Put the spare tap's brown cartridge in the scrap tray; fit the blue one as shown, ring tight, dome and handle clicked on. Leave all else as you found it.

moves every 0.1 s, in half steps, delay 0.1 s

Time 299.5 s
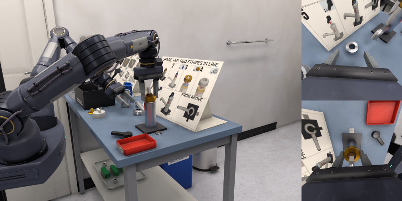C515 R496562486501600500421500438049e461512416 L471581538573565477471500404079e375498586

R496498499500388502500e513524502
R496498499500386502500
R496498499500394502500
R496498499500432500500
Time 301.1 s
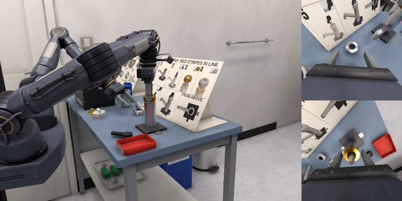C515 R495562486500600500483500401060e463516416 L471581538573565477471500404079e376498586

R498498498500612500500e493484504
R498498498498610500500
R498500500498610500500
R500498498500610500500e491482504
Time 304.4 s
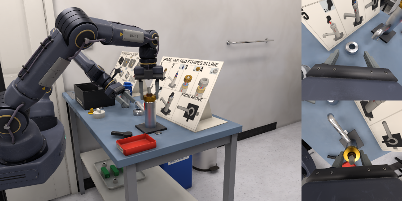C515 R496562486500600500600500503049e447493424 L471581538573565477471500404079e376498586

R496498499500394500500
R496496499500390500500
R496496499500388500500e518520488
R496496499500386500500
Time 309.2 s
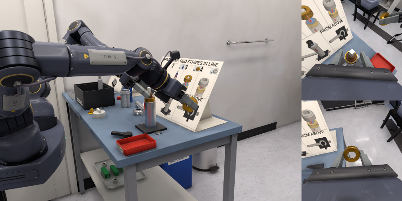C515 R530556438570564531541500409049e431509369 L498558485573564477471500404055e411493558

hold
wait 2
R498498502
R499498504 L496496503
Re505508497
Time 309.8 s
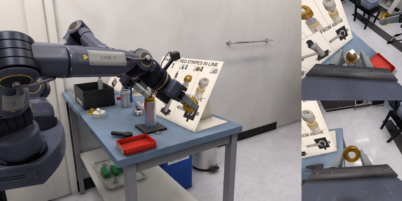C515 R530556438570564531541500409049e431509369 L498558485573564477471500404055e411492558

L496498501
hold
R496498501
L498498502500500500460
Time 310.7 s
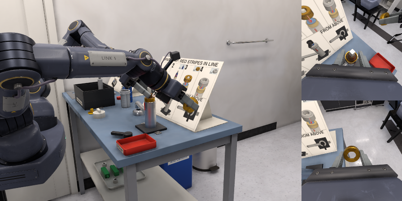C515 R530556438570564531541500409049e431509368 L497557485573564478471500404028e411492558

hold
hold
L498492500
L498480500
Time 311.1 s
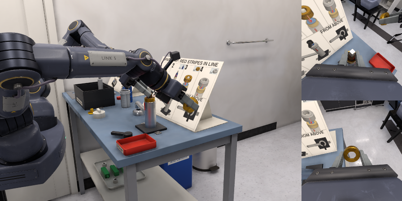C515 R530556438570564531541500409049e431509368 L497557485573564478471500404022e410492558

L498462500
L496444501
L496436499
L497436495500502498500
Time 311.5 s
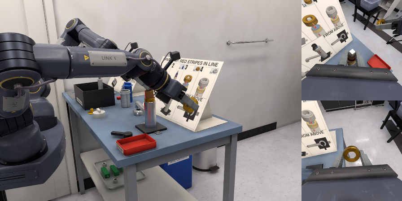C515 R530556439570564531541500409049e431509368 L497547485573564478471500404022e407489558

L494454483500506498500
L487482466500512500500
L483514446500520500500
L476538425500526500500
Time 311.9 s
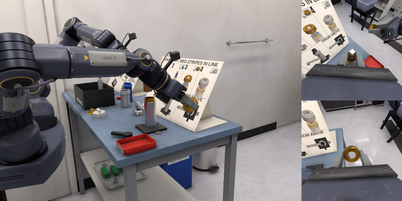C515 R530556439570564531541500409049e431509368 L495542478571564471462500408022e408490557

L472554414500530500500e548530484
L469556408498532500500e553534479
L467558407498532500500e554534473
L466558405500534498500e554538466
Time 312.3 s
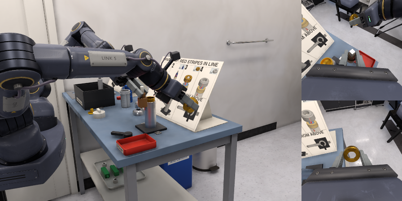C515 R530556439570564531541500409049e431509368 L489555458562564455442500419022e419496551

L470558414500530498500
L476560431500524500500
L483554455498516500500
L489546478498510500500
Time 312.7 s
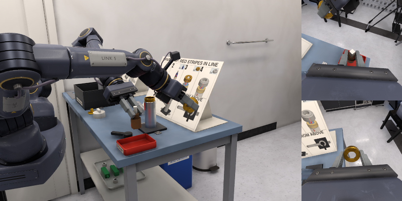C515 R530556438570564531541500409049e431509368 L485567443554564445428500430022e426502545

L493530495
L496514501
hold
hold
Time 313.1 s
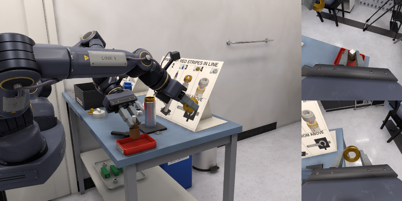C515 R530556438570564531541500409049e431509368 L484572441552564444427500432022e430506543

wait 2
L498510502
L496522501
L496530501
L498530500
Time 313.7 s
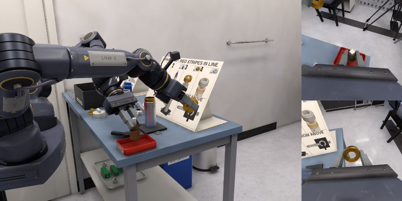C515 R530556438570564531541500409049e431509368 L484575441552564444427500432022e431507543

L498524500
L496514501
hold
hold
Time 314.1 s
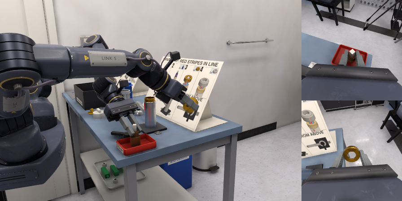C515 R530556438570564531541500409049e431509368 L484580441552564444427500432022e433510543

L498498502
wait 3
L498498500500500500533
hold
hold
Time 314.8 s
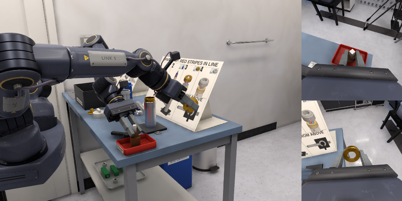C515 R530556438570564531541500409049e431509368 L484580441552564444427500432022e433510543

hold
hold
hold
hold
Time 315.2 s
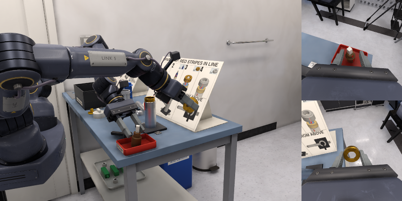C515 R530556438570564531541500409049e431509368 L484580441552564444427500432055e433510543

hold
L491492508
L483482516
L471468528
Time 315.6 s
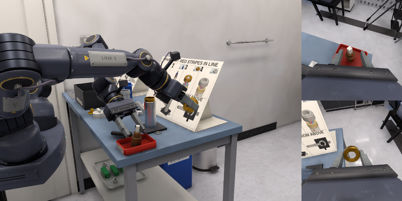C515 R530556438570564531541500409049e431509368 L483579442552564444427500432055e432510543

L462454543
L463450559500496500500e445456550
L471454575500492500500e438458556
L484466589500488502500e432462557
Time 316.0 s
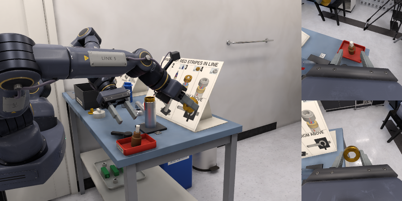C515 R530556438570564531541500409049e431509368 L476569455554564445429500430055e420499555

L494474601500484502500
L500480608500482502500
L503480612500482500500
L502480610500482500500
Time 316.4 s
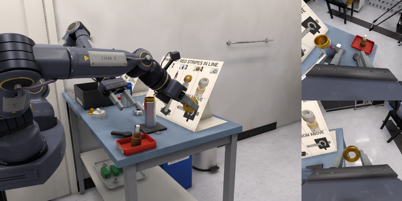C515 R530556439570564531541500409049e431510368 L475565475559565451437499422055e407493563

L502482608502480502500
L502482608502480502500
L503482612500480502500
L503480612500482500500
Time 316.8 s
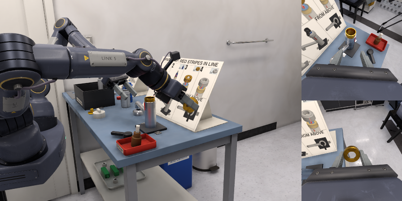C515 R530556439570564531541500409049e431510368 L476561498565565461449499414055e390488570

L502480610500482500500
L502480610500480502500
L502480610502480502500
L503480612502480502500e451516528
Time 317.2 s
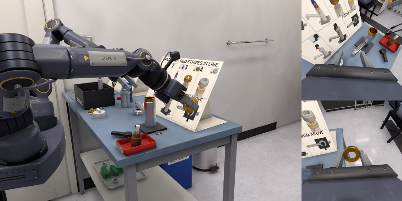C515 R530556439570564531541500409049e431510368 L477556525570566472463499407055e372489577

L502480610500482500500e457520529
L500482610500482500500e460518525
L501480612500480502500
L502480608500480502500
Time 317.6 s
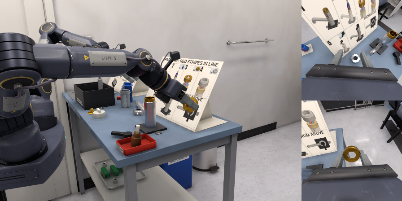C515 R530556439570564531541500409049e431509368 L478553546572567481475499403055e365492582

L502480610502480500500
L500480610502480500500
L500480610500480502500
L501484606500482502500
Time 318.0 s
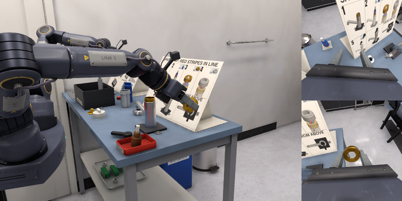C515 R530556439570564531541500409049e431509368 L479548570573567492489499401055e359495585

L506490609502482500500
L516502607502480500500
L530518596500482500500
L544536577500486502500
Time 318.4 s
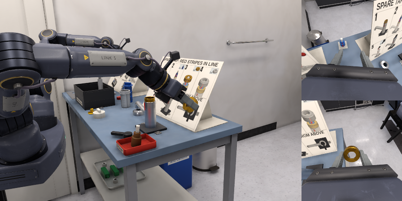C515 R530556439570564531541500409049e431509368 L482548594573568502503500400055e359500589

L557554558502490502500
L563566536502494500500
L563570520
L551558508
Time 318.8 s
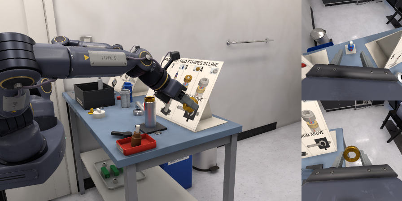C515 R530556439570564531541500409049e431509368 L494560605572569507509500400055e372509595

L537542501
L520522498
L508508498
hold
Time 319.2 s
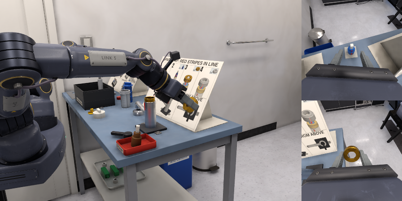C515 R530556439570564531541500409049e431509368 L501569606573568507509500400055e381516597

hold
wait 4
L499498496
hold
hold
